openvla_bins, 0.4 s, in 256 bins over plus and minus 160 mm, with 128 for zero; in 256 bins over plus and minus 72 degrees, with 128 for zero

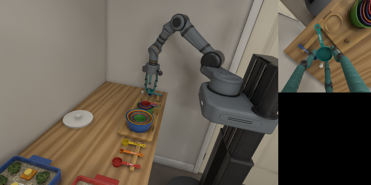R 80 -24 1227, -9 89 44, -22 42 -88, 59. Base. Camera 608, 9 -89 -45

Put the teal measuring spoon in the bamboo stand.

133 105 108 123 187 158 110 128 128 128
